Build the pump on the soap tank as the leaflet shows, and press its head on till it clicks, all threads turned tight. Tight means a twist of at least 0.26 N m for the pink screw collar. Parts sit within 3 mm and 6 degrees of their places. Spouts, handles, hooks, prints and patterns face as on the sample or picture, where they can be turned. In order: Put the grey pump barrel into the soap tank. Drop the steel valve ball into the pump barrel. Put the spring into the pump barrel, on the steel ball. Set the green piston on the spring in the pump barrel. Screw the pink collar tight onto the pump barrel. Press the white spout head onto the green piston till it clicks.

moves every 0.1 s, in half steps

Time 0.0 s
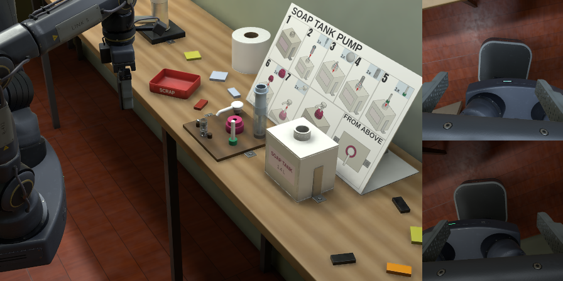C534 R446684575500600500522500402110e390638522 L431684642500600500522500402110e358638666

R497498500 L497498500
B503500504
B512500516
R500500500 L500500500 B523500532
B534501546
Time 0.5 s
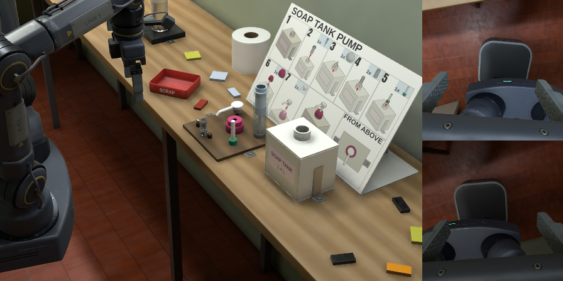C534 R453684582500600500528500404110e398638525 L433684648500600500529500404110e359638667

B542502556
B549503566
B551503570
B552503571
B548502566
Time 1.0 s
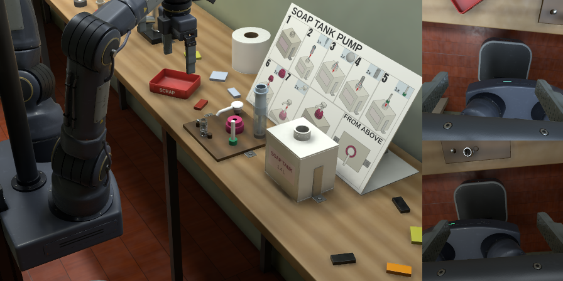C534 R477684616500600500551500414110e436638546 L442684675500600500551500414110e364638675

B544502560
B535502548
B525501534
B514500519
hold
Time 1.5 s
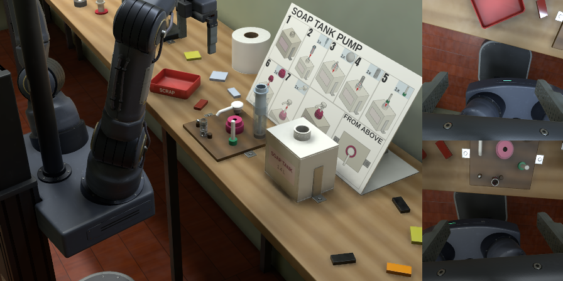C534 R486684637500600500562500422110e458638564 L443684691500600500562500422110e366638680

hold
hold
hold
hold
hold
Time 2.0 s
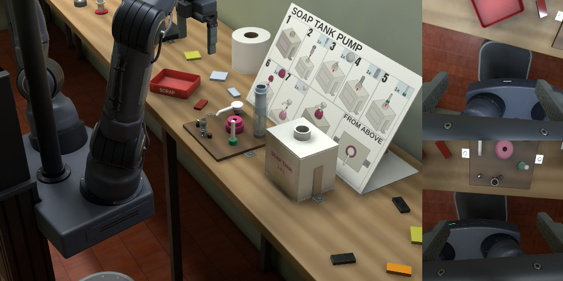C534 R486684637500600500562500422110e458638565 L443684690500600500562500422110e366638680

hold
R521510496500500500460
R549524496500500500460
R576538494500500500460
R592544494
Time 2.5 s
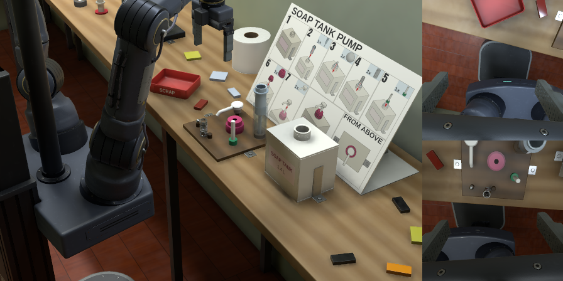C534 R498690636499600500562500422103e459638567 L443684690500600500562500422110e366638680

R599548494
R599548494501500498460
R595552493501500498469
R590552492
R565546495
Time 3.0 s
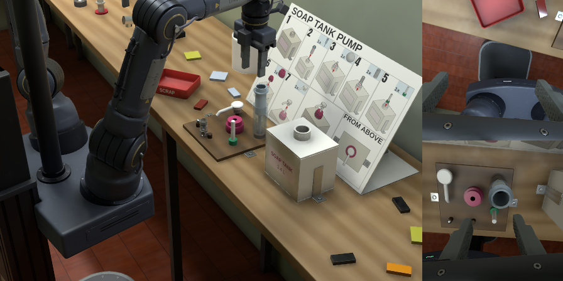C534 R524704635499600500562501422050e467640579 L443684690500600500562500422110e366638680

R539540495
R514522498
hold
hold
hold
R498498499
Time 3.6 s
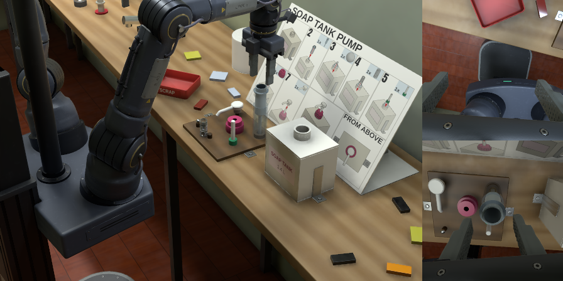C534 R527709635500600500562500422050e470641582 L443684690500600500562500422110e366638680

hold
hold
R497496498
hold
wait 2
R497514500
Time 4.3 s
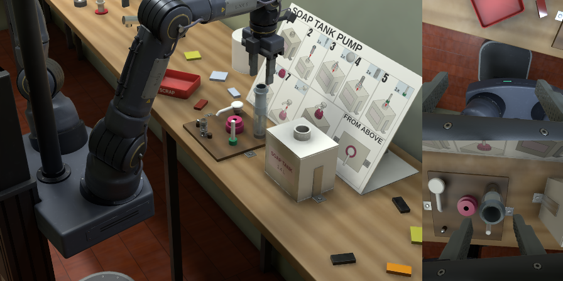C534 R527709635500600500562500422050e470641582 L443684690500600500562500422110e366638680

R497530500
R498534499498500499500
R498530499
R498518499
hold
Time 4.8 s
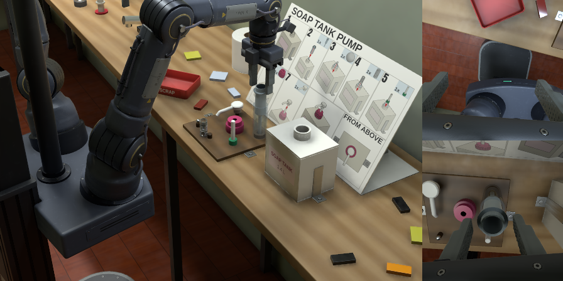C534 R527716635500600499562499422050e471641583 L443684690500600500562500422110e366638680

hold
R497498500500500500476
hold
R498498499
hold
hold
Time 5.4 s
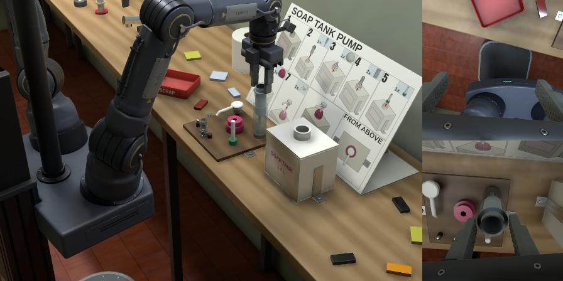C534 R527716635500600499562499422033e471641583 L443684690500600500562500422110e366638680

hold
hold
hold
R498494499
R497476498
R496454499
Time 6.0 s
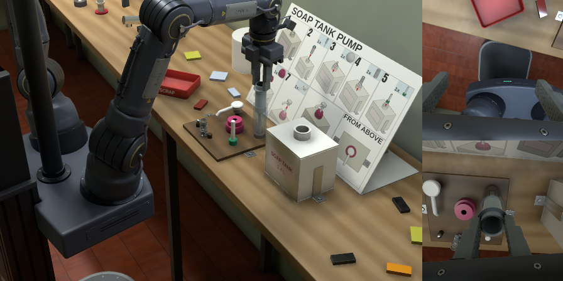C534 R527712635500600499562500422029e471641583 L443684690500600500562500422110e366638680

R497434500
R498420499
R498404499
R498396499
R503396490
